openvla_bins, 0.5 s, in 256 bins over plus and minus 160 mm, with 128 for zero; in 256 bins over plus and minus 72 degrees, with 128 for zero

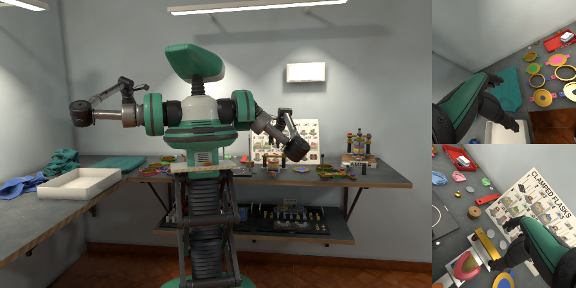R 341 2 1910, 3 98 19, -21 -18 96, 86, tips 15 -4 125, 24 97 126, 7 97 126, -10 40 66, -21 39 59. L -458 -141 1816, 2 98 18, 16 18 -97, 96, tips 15 12 123, 21 -106 124, 4 -106 125, -13 -107 122, -28 -104 102. Base. Camera 523, -3 -98 -19

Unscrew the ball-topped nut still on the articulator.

150 129 120 131 224 146 227 128 128 128 128 128 128 128 128 128 128 128 128 128 128 128 128 128 128 128 128 128 255 128 128 128 128 128 128 128 128 128 128 128 128 128 128 128 128 128 128
